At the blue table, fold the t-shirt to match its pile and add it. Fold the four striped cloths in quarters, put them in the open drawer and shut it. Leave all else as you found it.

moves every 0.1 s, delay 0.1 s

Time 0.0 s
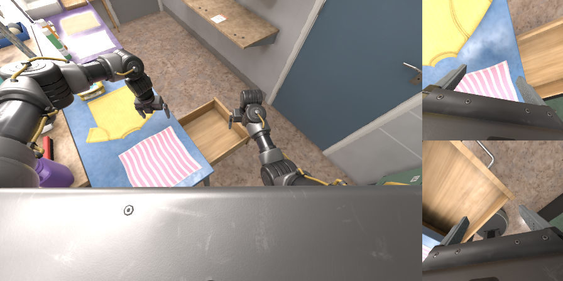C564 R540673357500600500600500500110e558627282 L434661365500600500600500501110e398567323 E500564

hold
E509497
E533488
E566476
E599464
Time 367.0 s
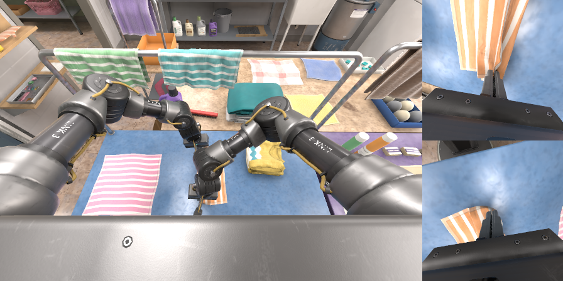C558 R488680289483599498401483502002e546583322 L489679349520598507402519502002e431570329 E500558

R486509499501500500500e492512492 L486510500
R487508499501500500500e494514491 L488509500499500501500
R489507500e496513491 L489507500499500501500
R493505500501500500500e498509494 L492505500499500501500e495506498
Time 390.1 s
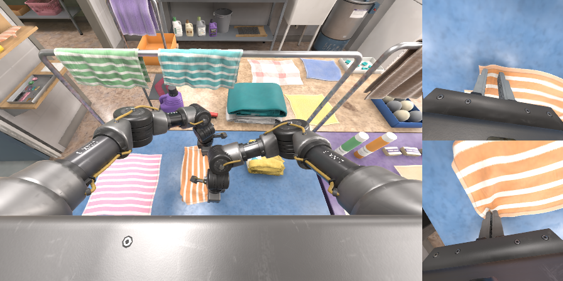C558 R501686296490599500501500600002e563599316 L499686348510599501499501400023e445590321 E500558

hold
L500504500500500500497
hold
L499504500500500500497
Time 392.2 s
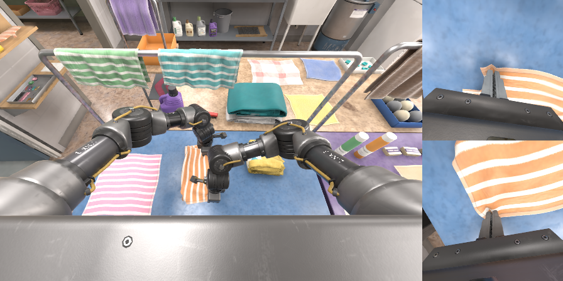C558 R501686296490599500501500600002e563599316 L499686348511599501499501400003e444590321 E500558

L500504499499500500497
L500504500500500500497
hold
hold
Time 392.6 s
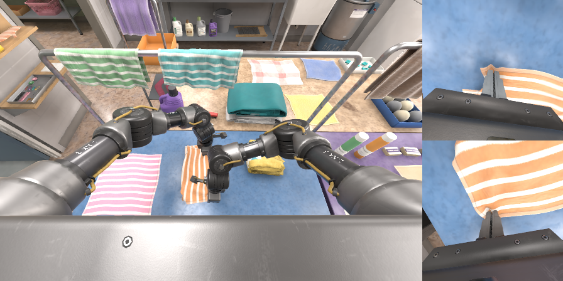C558 R501686296490599500501500600002e563599316 L499686348511599501499501400002e444590321 E500558

hold
hold
L499504499500500500507
hold
hold
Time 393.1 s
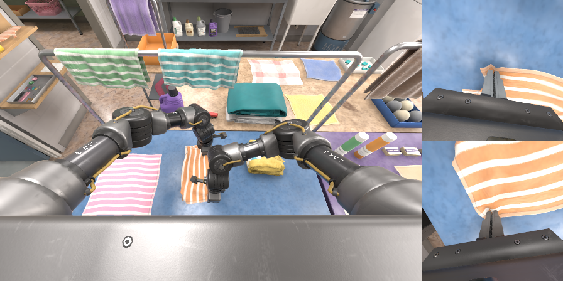C558 R501686296490599500501500600002e563599316 L499686348511599501499501400002e444590321 E500558

hold
R498494501 L498496500
R496486501 L498487500
R494479501 L498479501
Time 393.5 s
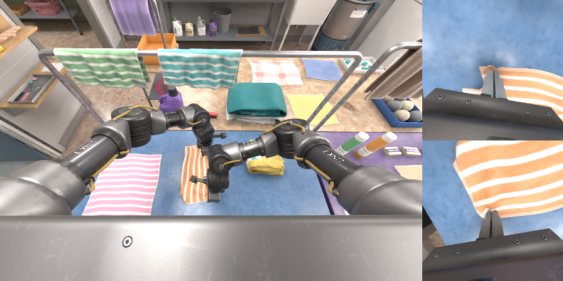C558 R500684296490599500501500600002e563598316 L499685348511599501499501400002e443590321 E500558

R494477499e490481511 L498476500
R494474499e486473515 L497474499501500501500
R495472500e485467517 L499471500
R496469500e484462517 L499469501
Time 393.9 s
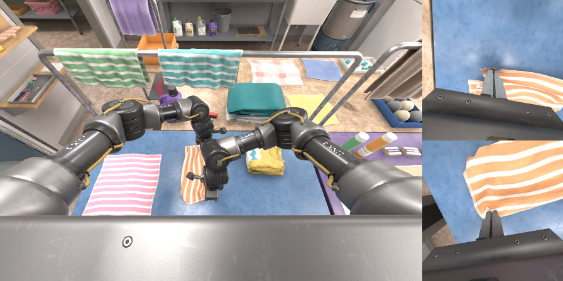C558 R498674296489599500501500600002e559591320 L498675348510599502499502400002e439585324 E500558

R498467500e484455517 L500467501501500500500e493477510
R499465501e486454515 L501465500e493472511
R501463501499500499500e488453513 L501463500502500499500e493468511
R502461501498500499500e492455510 L502461501502500499500e495463511
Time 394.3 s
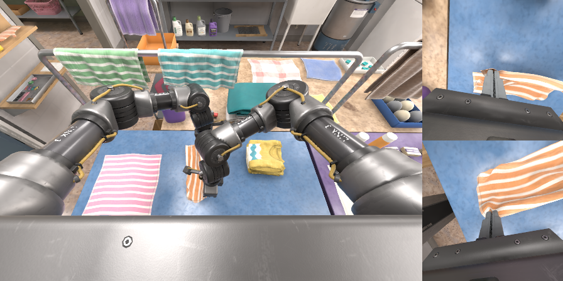C558 R498660296490599500501500600002e553573327 L498661348511599503499504400002e436576327 E500558

R504460501498500498500e497458508 L503459502502500499500e498458511
R505460502e497454506 L505459502502500499500e499462508
R506460502499500499500e499452505 L506460502502501499500e501463506
R506461501498500499500e503457503 L507462502502501499500e501466504
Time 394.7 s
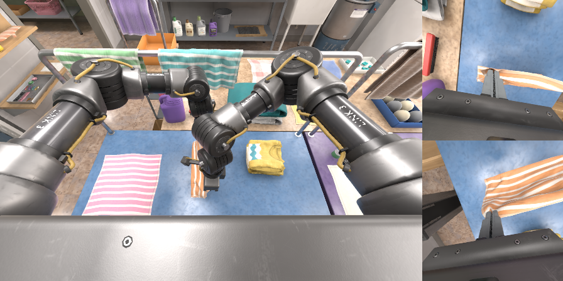C558 R499644297492600498501502600002e550555331 L499644349512599507499507400002e435560331 E500558

R506462500498500498500 L508462501502500498500e501467503
R508465501 L509464500502500498500e503465503
R511467500499499499500 L511467500502500499500e505467501
R513470500499500499500 L513470501502500499500e509473500
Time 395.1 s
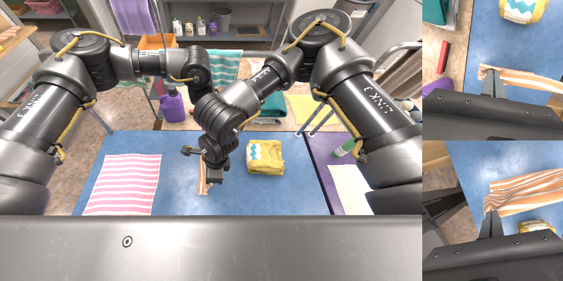C558 R502629297493600497501503600002e552539331 L503629349514598510499510401002e435547333 E500558

R516473500499500498500 L516473500501500499500
R516475500499500498500 L517475500501500499500
R515479500 L516479500501500499500
R514481500499500499500 L514481500e511481497
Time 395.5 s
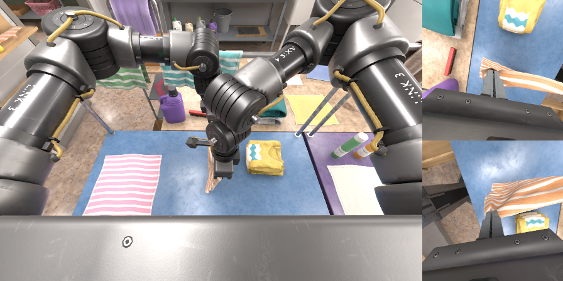C558 R508618297495600495501505600002e558529331 L509619349516598512499512401002e439538332 E500558

R511485500499500499500 L512485500501501499500e508480497
R505496499 L504495500e503488498
R497506500500500500500 L497506500
R491514500500500501500 L490515500
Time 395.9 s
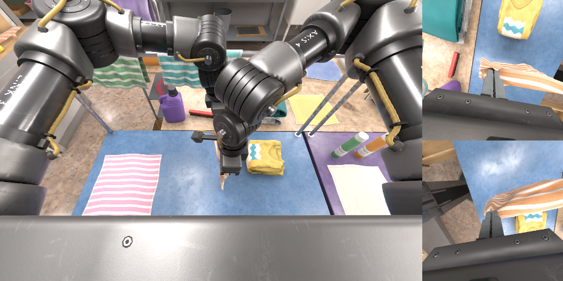C558 R512614297496600495501505600002e562523330 L512614349517598513498513401002e442530332 E500558

R488516501 L488517501
R486518501500500502500 L486517501
R486519500500500502500 L486518500
R485518499500500503500 L484518499
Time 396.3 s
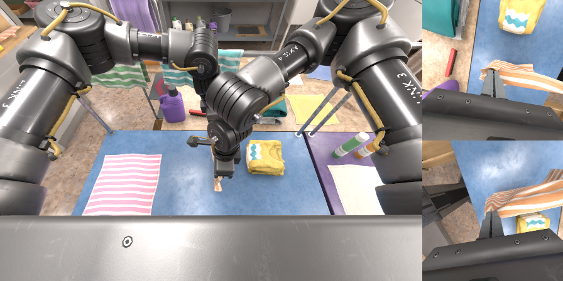C558 R507620297494600495501505600002e560529331 L508621349517598513498513401002e440534332 E500558

R482518499500500503500 L482518499499499500500
R479518500501500503500 L479518500499499501500
R476518500501500504500 L476517500499500501500
R474517500501500504500 L474518500499500502500
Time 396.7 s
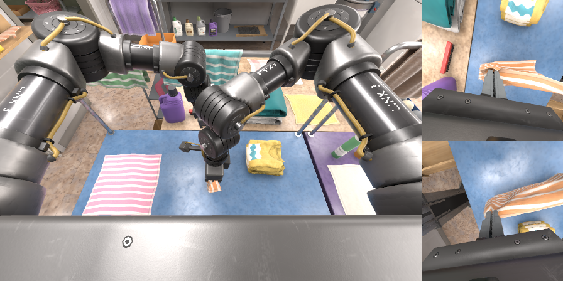C558 R499628297490599495501505600002e554537332 L500628349516598512499512401002e433540333 E500558

R474516500501500504500 L474517500
R474517499501501504500 L474517500499500501500
R474518499501500505500 L474518499498500501500
R475518500501500505500 L475518500498500502500
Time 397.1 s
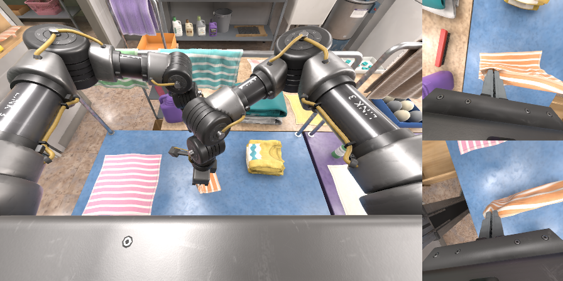C558 R488635297485599496501504600002e548545331 L489635349514598510499510401002e424544332 E500558

R477518500501500504500 L476517500
R478518500501500504500 L477518500499500501500
R478516500502500504500 L479517500499500501500
R480516500502500504500 L480516500
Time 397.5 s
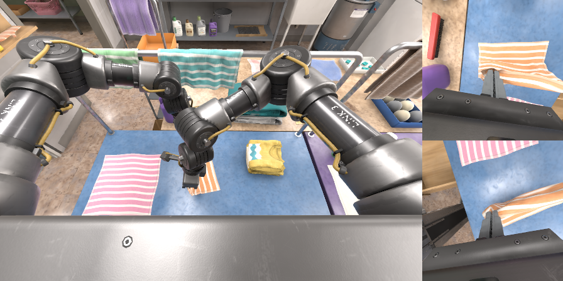C558 R479643297479598497500503600002e543554329 L479643349513599508499508400002e417549331 E500558

R481515499501500503500 L481514500499499501500
R483513500501500503500 L482514500499499501500
R485512500501500503500 L484513500499500501500
R487511500 L486511500
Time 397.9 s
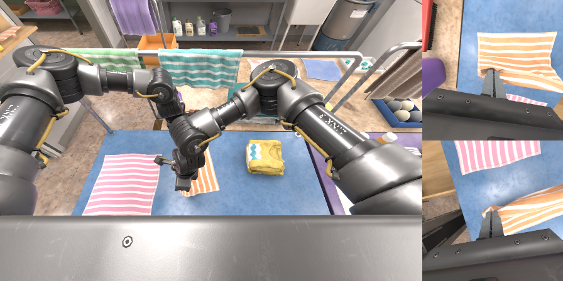C558 R471649297475597499500501600002e538560327 L472649349511599507499507400002e412553329 E500558

R489509499500500502500 L489508500500500501500
R493505500 L494505500
R498502500
hold
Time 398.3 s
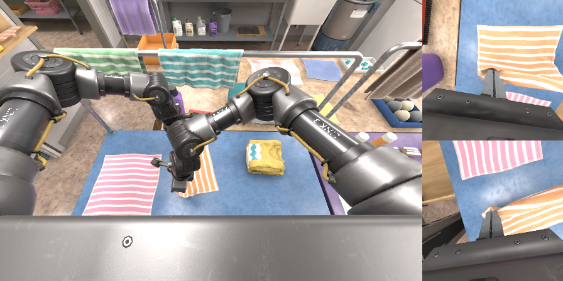C558 R467652297473596499500501600002e537564326 L468652350510599506499507400002e409555328 E500558

hold
hold
hold
hold
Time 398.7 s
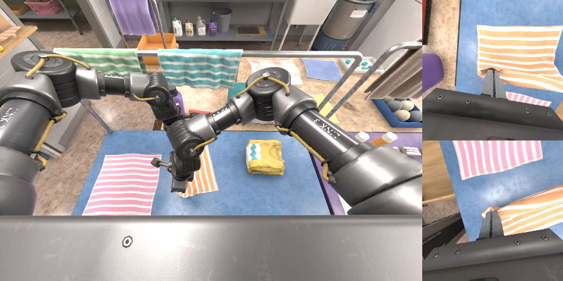C558 R467652297473596499500501600002e536564326 L468652350510599506499507400002e409555328 E500558

R505501502501499500500 L502501502500499500500
R510503505501498499500 L504503505500497500500
R514504508501497498500 L506505507501496500500
R516505509501496498500 L507505509502496499500
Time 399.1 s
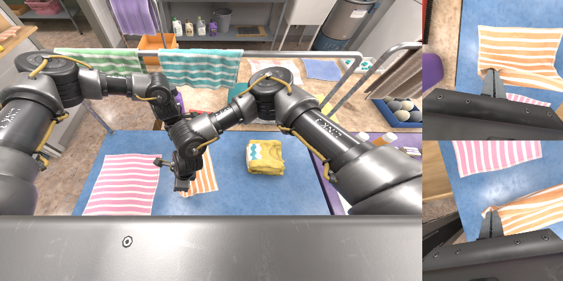C558 R470653298474596500499500600002e538564326 L469653351510599507502506400002e410556329 E500558

R518507509502495498500 L508506509502495499500
R519508509502495497500 L509507509502494499500
R520509509502494497500 L511509508502494499500
R522510509501494497500 L513510508502494499500
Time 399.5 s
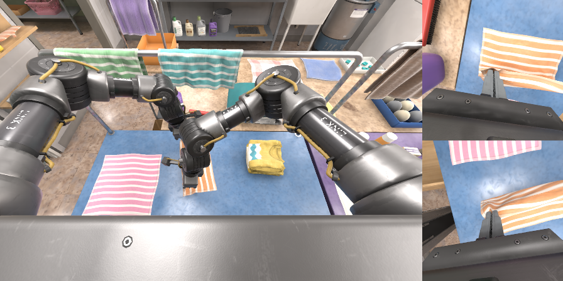C558 R477655302477597501492497600002e543564328 L472656354511599510509509401002e413558329 E500558

R524512508501496497500 L516512507502496500500
R524514507501497497500 L517513506502497500500
R525515507501497497500 L519515506502497500500
R525517507500497497500 L519516506501497499500
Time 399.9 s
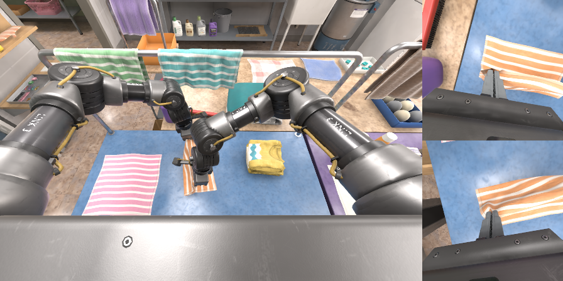C558 R487661305481598501485496599002e549566329 L478661357510599513515511402002e420563329 E500558

R523517506500497497500e513504501 L519518505501497499500
R522519505500497497500e511506500 L518519504501497500500
R518519505501498497500 L515519503502498500500
R517520504501499497500 L513519503
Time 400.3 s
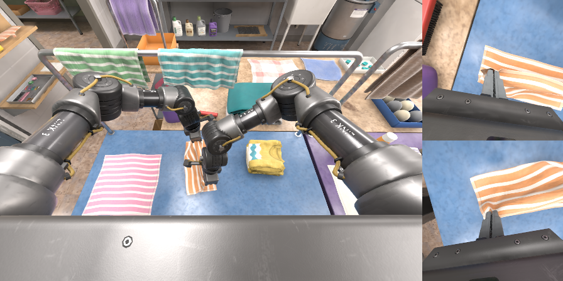C558 R496668308485599500481497598002e555568329 L486668359510598514519512403002e429569329 E500558

R514520503500499498500 L511520503501499500500e518511497
R511520502500499499500 L510520503501499500500
R509519502500499499500 L509519502
R509518502 L507519501501499500500
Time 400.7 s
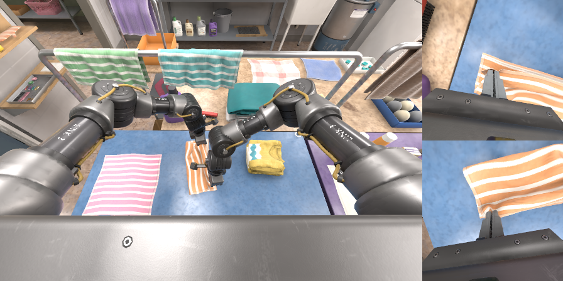C558 R501676309487599500480497598002e558573328 L491677361510598516520514403002e436574328 E500558

R506516502500500499500 L506516501
R505514501 L504514501
R503509500500499499500 L503508501
hold
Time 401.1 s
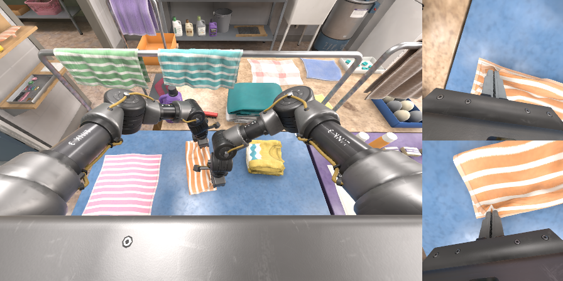C558 R504683310489599500479497598002e560578326 L493683361510598517521514403002e441579326 E500558

hold
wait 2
R500500499500500500526 L499500501500500500526
R500501497 L499501503
R500501496 L499501504
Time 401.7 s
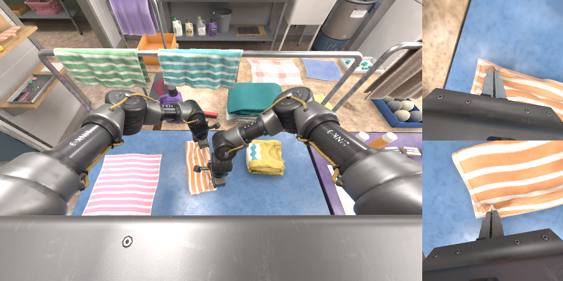C558 R504683310489599500479497598002e560579326 L493683361510598517521514403002e441580326 E500558

R501501496 L499501503
R501501497 L499501503
R501501497 L500501503
R501501496 L500501503
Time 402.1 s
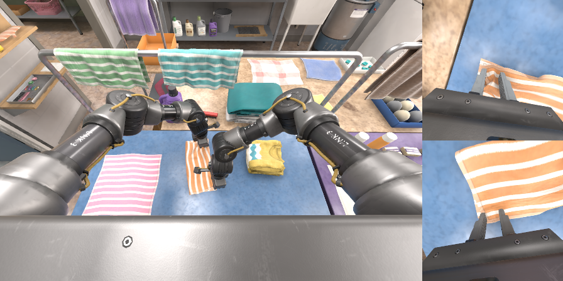C558 R505684308489599500479497598028e560579326 L492684363510598517521514403028e442580326 E500558

R501501496 L499500504
R500499497500500501500 L499494505499500499500
R500497497 L499488505499500498500
R500495498500500502500 L497484502499500498500
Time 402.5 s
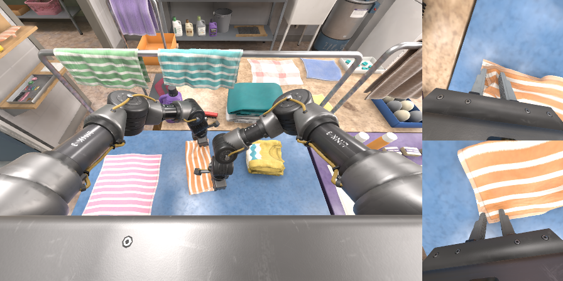C558 R505684307489599500479497598028e560580326 L492683364511598516521514403028e442580326 E500558

R500495498 L495484497498500498500
R500494498500500502500 L492483491498500498500
R501494497500500502500 L489482485498500498500
R501493498 L486485479498500498500
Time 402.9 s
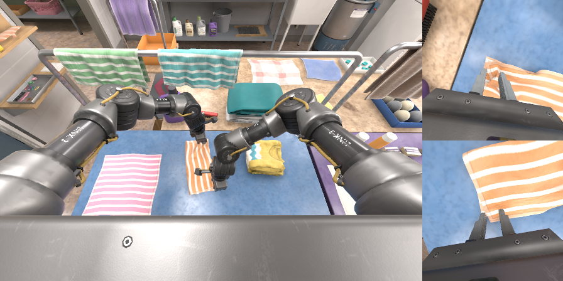C558 R505682306486599500479497598028e562579326 L490677364514598514521511403028e436576327 E500558

R501493498500500501500e503493503 L485490477498500498500e471491501
R502492499500500502500 L483494475498500498500
R504492499500500502500 L482498474
R505491499500500502500 L481500473498500499500
